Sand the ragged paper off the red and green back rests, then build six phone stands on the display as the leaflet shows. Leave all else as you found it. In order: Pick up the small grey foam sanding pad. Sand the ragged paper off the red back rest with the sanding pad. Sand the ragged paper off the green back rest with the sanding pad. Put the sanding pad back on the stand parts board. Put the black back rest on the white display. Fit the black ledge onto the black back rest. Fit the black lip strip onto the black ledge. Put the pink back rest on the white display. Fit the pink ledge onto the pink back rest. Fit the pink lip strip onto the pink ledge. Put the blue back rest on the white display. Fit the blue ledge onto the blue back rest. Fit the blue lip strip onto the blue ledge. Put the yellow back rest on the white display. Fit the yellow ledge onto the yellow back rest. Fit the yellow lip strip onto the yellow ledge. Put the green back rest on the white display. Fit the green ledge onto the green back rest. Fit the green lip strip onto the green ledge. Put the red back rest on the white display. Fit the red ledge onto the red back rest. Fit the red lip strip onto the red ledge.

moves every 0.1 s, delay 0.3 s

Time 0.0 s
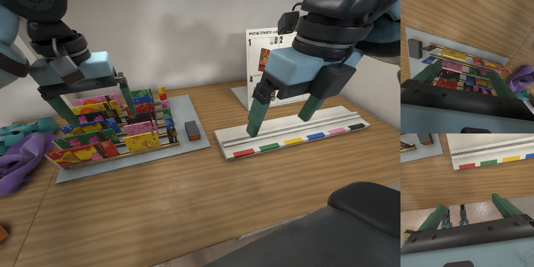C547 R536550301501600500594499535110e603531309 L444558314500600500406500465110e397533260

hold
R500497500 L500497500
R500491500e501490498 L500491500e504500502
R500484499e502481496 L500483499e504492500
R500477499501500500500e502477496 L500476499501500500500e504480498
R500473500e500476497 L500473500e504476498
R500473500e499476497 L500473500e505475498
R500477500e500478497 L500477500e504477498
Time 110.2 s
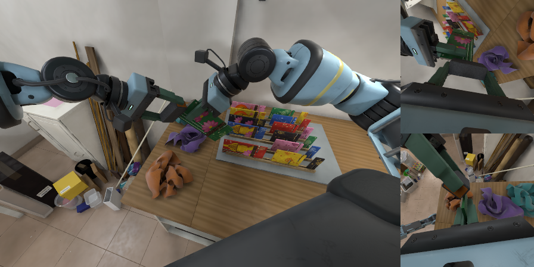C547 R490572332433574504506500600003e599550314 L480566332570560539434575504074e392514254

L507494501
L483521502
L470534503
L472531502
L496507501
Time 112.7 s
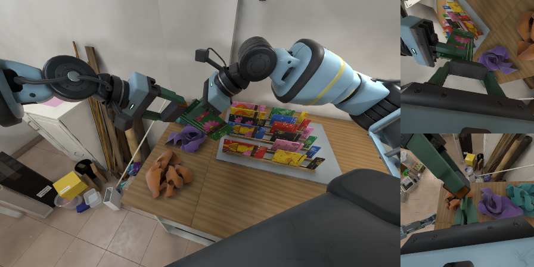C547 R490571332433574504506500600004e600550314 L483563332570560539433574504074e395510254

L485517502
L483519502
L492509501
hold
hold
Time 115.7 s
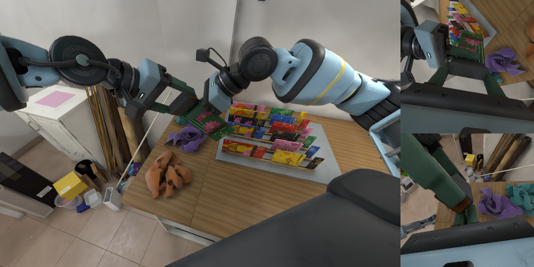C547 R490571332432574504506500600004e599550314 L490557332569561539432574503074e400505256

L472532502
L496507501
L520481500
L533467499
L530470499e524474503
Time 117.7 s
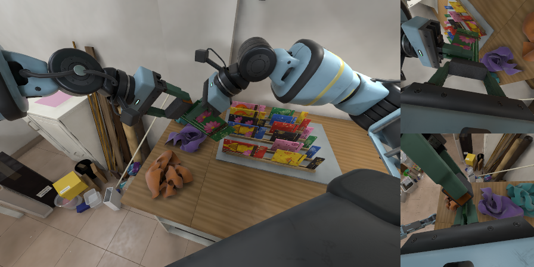C547 R490571332433574504506500600003e599550314 L481567332570560539434575505074e393515255

L530471499
L506494500
L483520502
L469533503
L472532502
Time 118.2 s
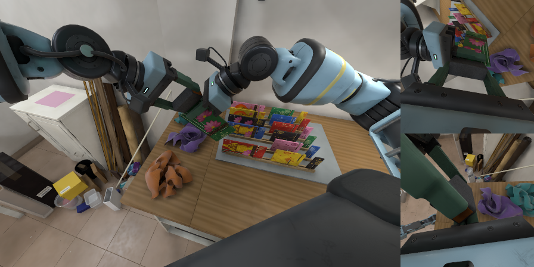C547 R490571332432573504506500600003e599550314 L490557332568562539432573504074e400505256

L496507501
L520480500
L533467499e526470504
L529471499e524474503
L506495500
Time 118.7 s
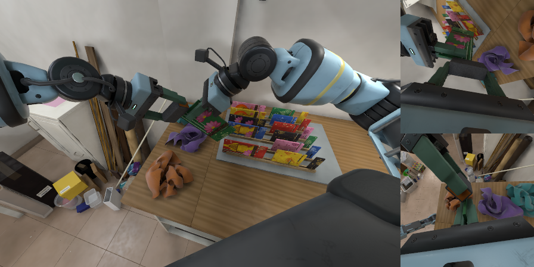C547 R490571332433574504506500600003e599550314 L484563333569560539433574504074e395511256

L484516501
L475513496
L478496489
L481484489
L482483495499500500500
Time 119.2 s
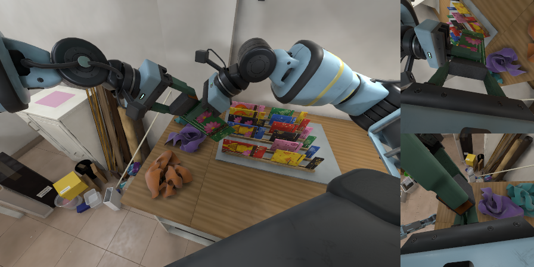C547 R490571332433574504506500600003e599550314 L485561331569560539433574504074e396509254

L485488507
L489493517498500500500e502505505
L496497513
hold
L500500500
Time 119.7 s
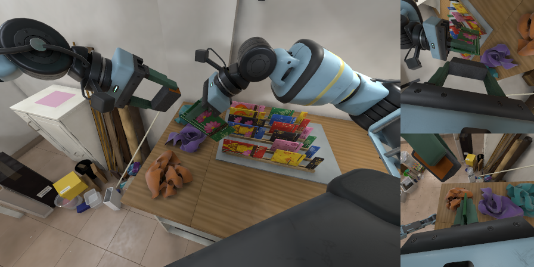C547 R490571332433574504506500600003e599550314 L476554332569561538433574502074e391509251

hold
hold
hold
R509507508
R519513516500501499500
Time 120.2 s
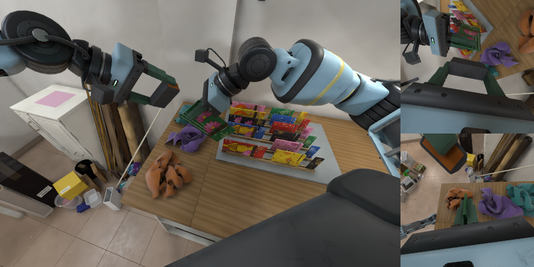C547 R490571332433574504506500600003e599550314 L476554333569561538433574502074e391510251

R524515517499502494500
R526514515498503488500
R527513513497505484500e500489501
R530513513497505482500
R532513514497505482500
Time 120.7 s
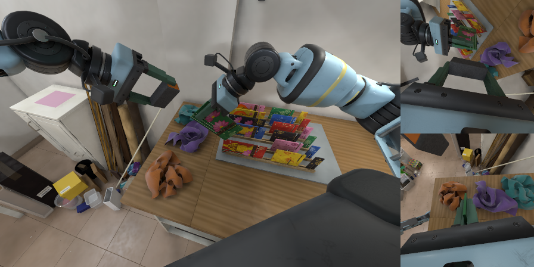C547 R499577339440580505509501600003e603551312 L476554333569561538433574502074e391510251

R532513514497505482500
R532513513498505482500 L502501499496499498500
R530512512498505482500 L503502498492497496500
R526513511497505482500 L504502497489496494500
R522516509497505483500 L505502496486495493500
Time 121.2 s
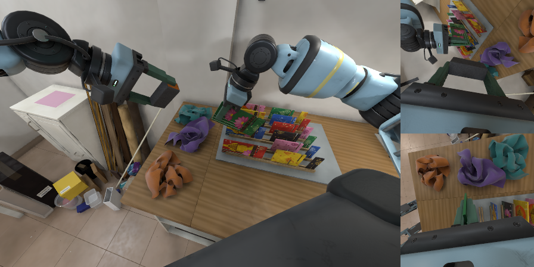C547 R517585346470595504519502598003e602546313 L476554333570561537434575500074e391510251

R517529507499503490500e498502501 L505503496485494492500
R512540506500501497500e503511498 L506502496485494492500
R507539503e504515497 L506502496485495492500
R502532501 L506502497485495492500
R500526500 L505502496484494492500
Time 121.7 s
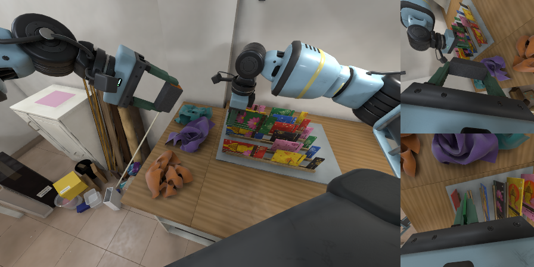C547 R528599351492600502526500597003e599548314 L479555331574560529446580474074e392512253

R499521499 L505502496485494492500
R499512499 L506502496485495492500e502503503
L506502496485495492500
L505501497485494492500
L505502497485494492500
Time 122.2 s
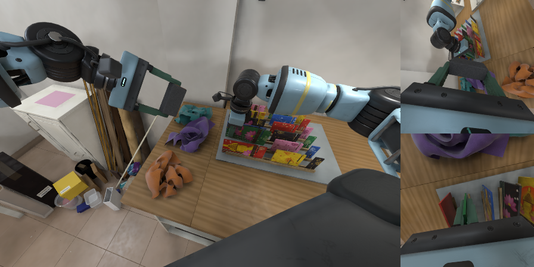C547 R528612351492600502526500597003e600554313 L482557329581555520462575445074e393515256

L505502497485494492500
L506502497485494492500
L506501497485495492500
L505501496485495492500
L505502497485494492500e499505501
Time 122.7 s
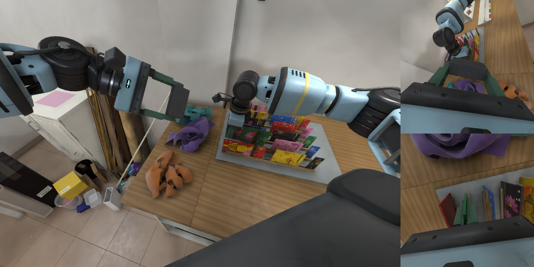C547 R528612351492600502526500597003e600554313 L485558327587548514480560422074e393518257

L505501497485494492500e499505501
L505501497485495492500e498506500
L505501498485494492500
L505502498485494492500
L505501497485495492500
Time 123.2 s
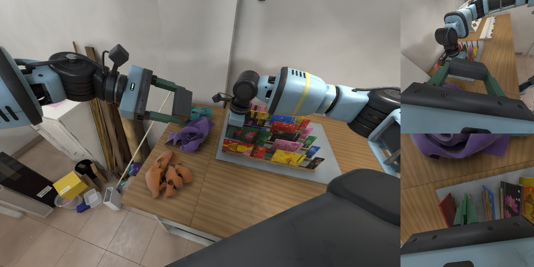C547 R528612351492600502526500597003e600553313 L488558326592537511497536407074e392522258

L505501497485495492500
L505501498486494492500
L504501499489495494500
L503501499492497496500
L501500499495499498500
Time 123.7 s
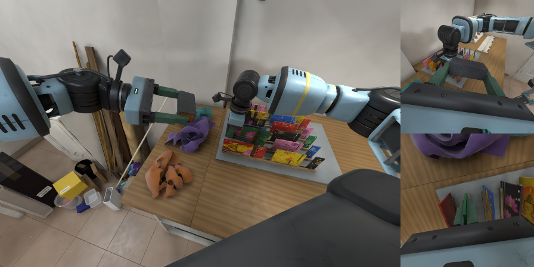C547 R528611351492600502526500597003e600553313 L491558324596526513511507401074e391527258

hold
L500500500
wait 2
R500502500497500500500
R500505500494499501500
R500506499493499502500
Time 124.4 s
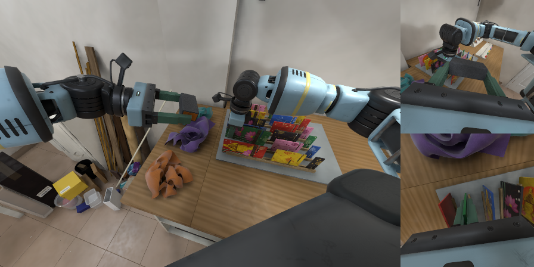C547 R528611351492600502526500597003e600553313 L492559324596524513514498401074e391528258

R500505499495500502500
R500505500497500501500
R500505500
R500504501
R501502502
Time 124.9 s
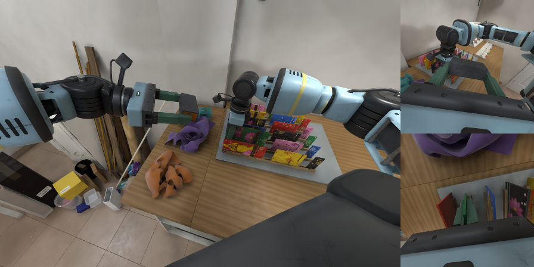C547 R528614351490599493525510596003e598555314 L492559324596524513514498401074e391528258

R501501503
R501501503
R500501501502500500500
R500501500505500499500
R500501499505500499500
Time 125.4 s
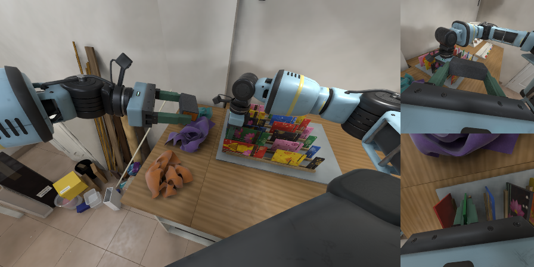C547 R529615352490599492525511596003e598556314 L492559324596524513514498401074e391528258

R500501499504499499500
hold
R500500500501500500500
hold
hold
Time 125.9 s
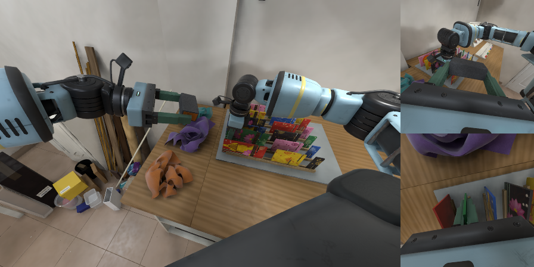C547 R528616351491600498525504597003e599556313 L492559324596524513514498401074e391528258

R500503500501500498500
R499506500502500496500
R499507500502500496500
R499507500501500497500e494498503
R500507500500500497500
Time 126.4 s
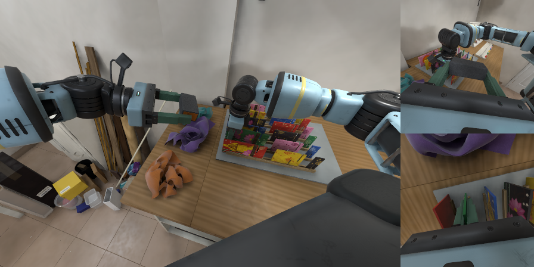C547 R528617351493600500526502597003e598556314 L492559324596524513514498401074e391528258

R500506501500500497523
R500504500
hold
hold
R500497500
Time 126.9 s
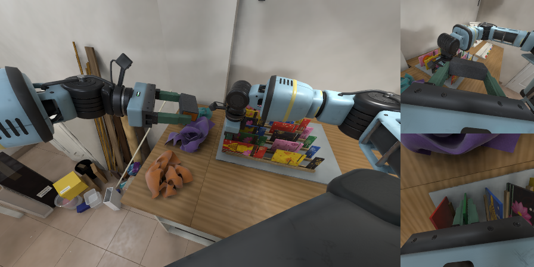C547 R528621351499600501526499597020e595556315 L492559324596524513514498401074e391528258

R500486500
R500471500
R498458499
R496453496499501500540
R493458493497507502540
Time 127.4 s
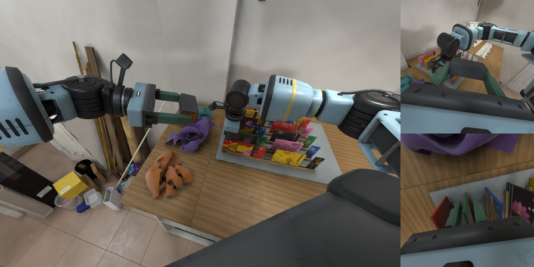C547 R528616351499600501526499597026e596554315 L492559324596524513514498401074e391528258

R490466491496514504540e499486501
R488468489496517504528e499486501
R486465487495518505500
R484464486495518505500
R484463486496518504500
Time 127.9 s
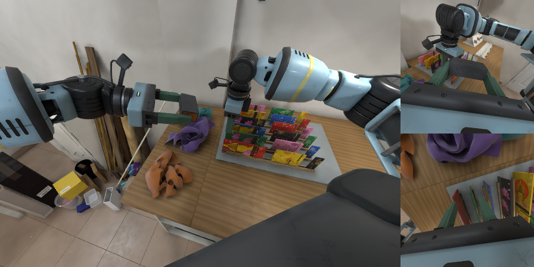C547 R524594348495600498539504592063e595546316 L491559324596524513514498401074e391528259

R485464486495517504500
R485464486495517505500
R484463487496518505500e495484501
R484463487496518505500e496482500
R484463487495517505500
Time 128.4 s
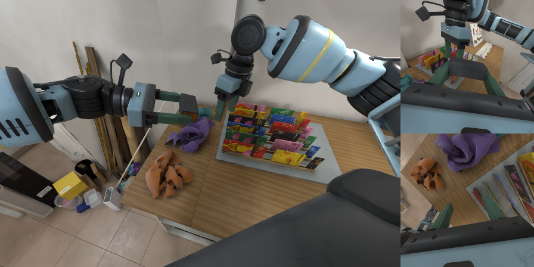C547 R516574340484598492567516573070e593539317 L492559324596524513514498401074e391528259

R485464486495517505500
R485463487496518505500
R485463487496518505500
R485467488495517504500
R486472490495516504500
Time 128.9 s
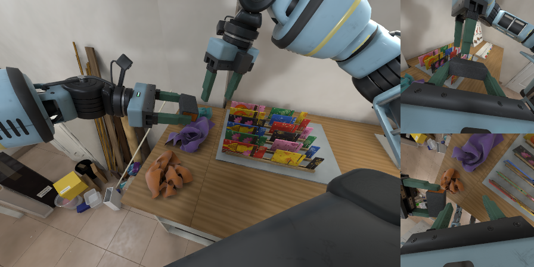C547 R507553333472596492585529544070e589530317 L491559324596524513514498401074e391528259

R485484491497513504500e495489499
R484498492498509503500e495494500
R486511494
R490517497
R495513500500500500500
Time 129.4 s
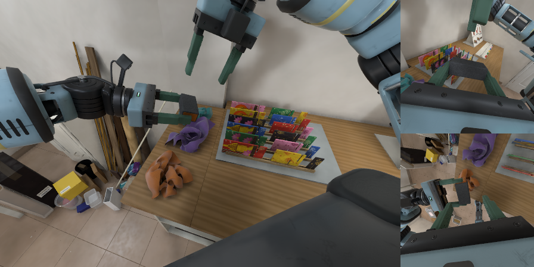C547 R499539327463593494591538516070e585524317 L492559324596524513514498401074e391528259

R498505500
hold
hold
R497510501500501499500
R493520501
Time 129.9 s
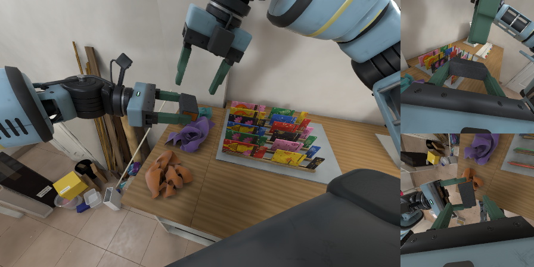C547 R495544325462592494591538514070e584526318 L492559324596524513514498401074e391528258

R491524499
R491523498
R492522499500500499500
R492519499
R495511499500500500500
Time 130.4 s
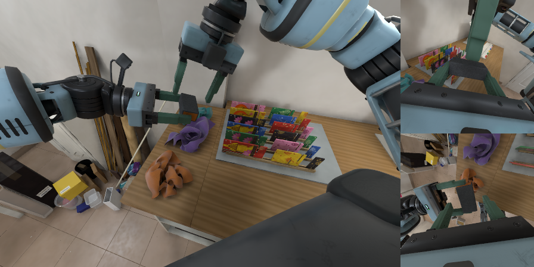C547 R492553325463593494592537513070e583530319 L492559324596524513514498401074e391528258

hold
R501500500
R501500500500500500460
R500500500500500500460
R500500500500500500460
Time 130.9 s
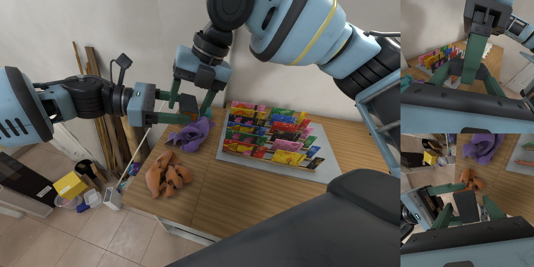C547 R490559325464593494592537513070e582532320 L492559324596524513514498401074e391528258

R500500500500500500460
R500500500500500500460
hold
hold
hold
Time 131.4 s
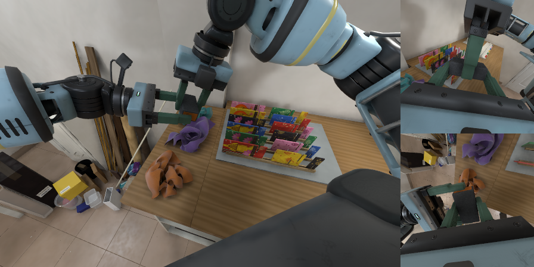C547 R490559325464593494592536513039e582532320 L492559324596524513514498401074e391528258

hold
hold
L500500500500500500526
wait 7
L498500500
L491498499
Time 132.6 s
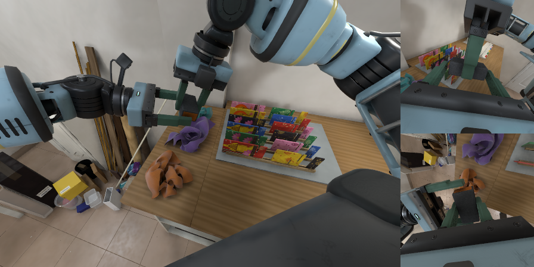C547 R490559325464593494592537513039e582532320 L492559324596524513514498401100e391528258

L483496497500500499460
L478494496501500497460e486499488
R500498500 L478494496501500495460e487505489
R505487501e502491498 L489496498501500491460
R512478502e508487496 L500499500501500489460
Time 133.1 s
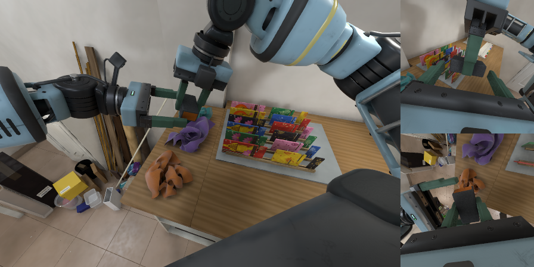C547 R490559325464593494592537513039e582532320 L486558323596523513514498401093e387528255

R526479502500501499500 L504500500502500491469
R540487501500503497500 L504501500501500493500
R547499500499504496500 L503500500
R549511499499504496500
R549516499500504495500
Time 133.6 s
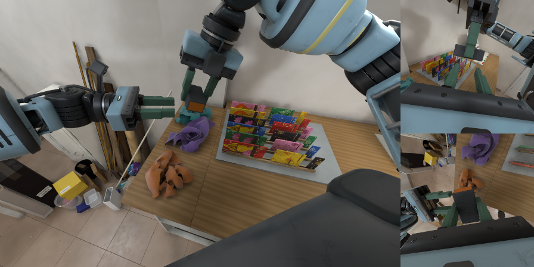C547 R498551325465593495593536512039e590529317 L483556322599507514514499401026e384538254

R549517500500504495500e538508480
R549516500499505495500e538507476
R550516499499505495500
R550516499500504495500
R550516499500504495500
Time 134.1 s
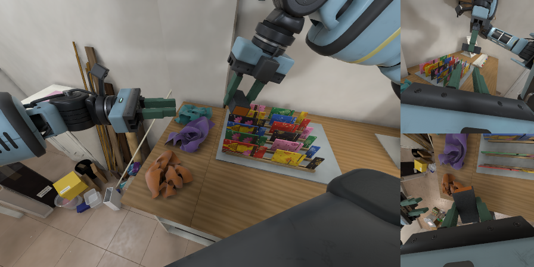C547 R525558325472596497596528504039e611534306 L484557322599505514514498401026e384538254

R549516499500504495500
R549516499500505496500
R550515499499505496500
R550515499499504495500
R550516500500504495500
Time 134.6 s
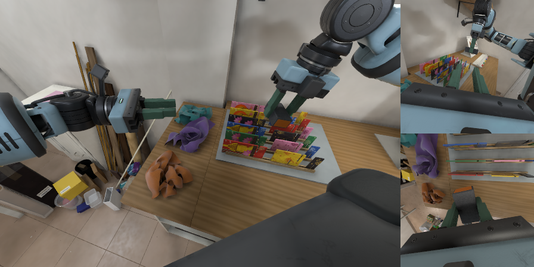C547 R553567325480598499598520495039e629539289 L484557323599505514514498401026e384538254

R549516499500505495500
R549516499500505495500
R549516499500504495500e513504469
R550516499500504496500e510505471
R549515499500505496500e508504473
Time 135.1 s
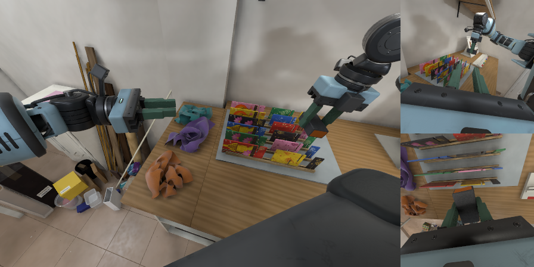C547 R580576324488599500598512486039e639542270 L484557323599505514514498401026e384538254

R549516499500505495500
R546519499500505494500
R537524499500504495500
R526528500
R516532500500501499500
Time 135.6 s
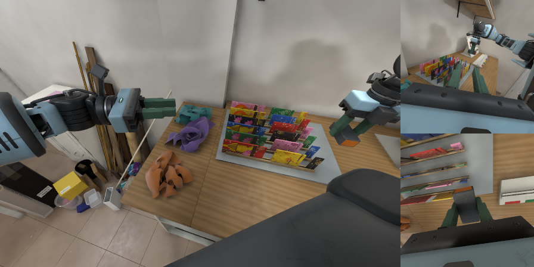C547 R608585324496600500597503478039e644543255 L484557323599505514514498401026e384538254

R508535500e500501498
R504537500e500503500
R501537500e500504502
R500532500
R499525500
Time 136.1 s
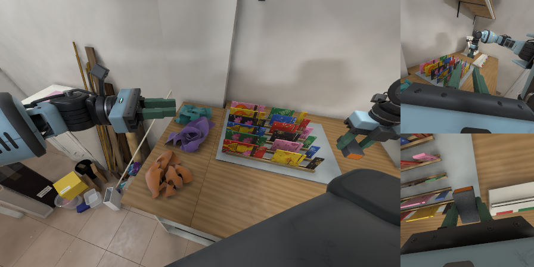C547 R619602323500600500597500474039e644543252 L484556322599505514514498401026e384538254

R499513500
R500503500
hold
hold
R499509499499500501500
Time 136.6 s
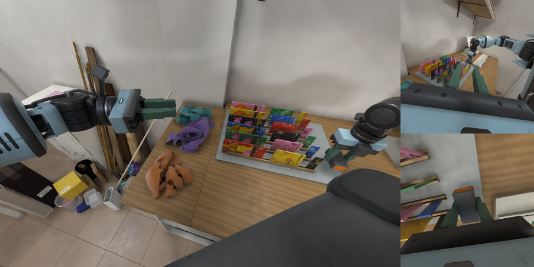C547 R619616323500600500597500475039e644544253 L484557323599505514514498401026e384539254

R497517498498500502500
R498517498
R499512499
R499510499 L500500500
R500508500500500500521
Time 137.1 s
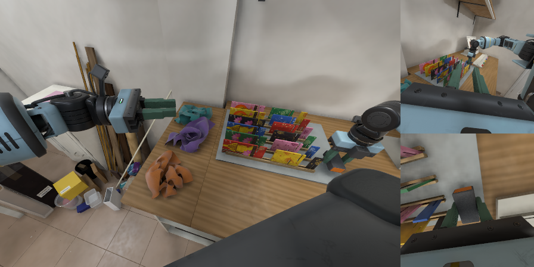C547 R618621323498600498597501474039e644544255 L484557323599505514514498401026e384539254

R500505500
hold
hold
R500497500
R500486500
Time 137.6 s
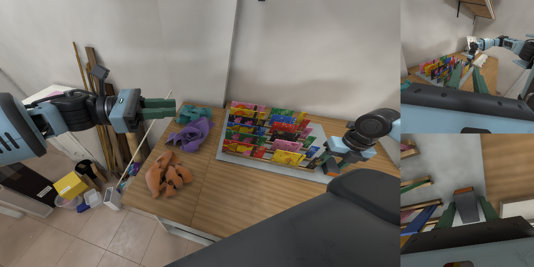C547 R618625323498600498597501474060e643544256 L484557323599505514514498401026e384539254

R501473500
R501461500
R500453501e501502493
R495451504
R490455507499499500466
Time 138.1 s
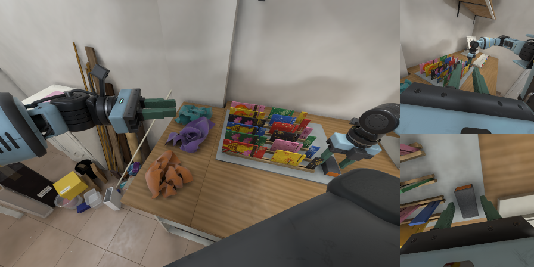C547 R618616323498600498597501474060e644543253 L484557323599505514514498401026e384539254

R486471509499493500500
R483486512500486500500
R480495515500483500500
R476499517500483500500
R473500519500482500500
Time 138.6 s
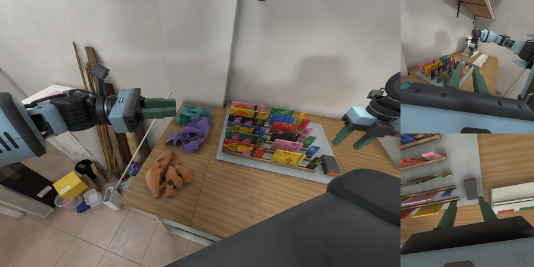C547 R613595326498600498598501482036e643543257 L484557323599505514514498401026e384538254

R473500519501482500500
R472500519501482500500
R472500519500482500500
R472500520500483500500
R473500520501483501500
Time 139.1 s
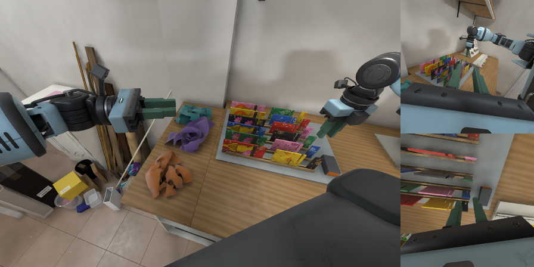C547 R600594336499600498599501516026e638543273 L484557323599505514514498401026e384538254

R473500519501482501500
R473500518500482500500
R472499519500482500500e481499527
R472499519501482500500e480497526
R473500519501483500500e480498523
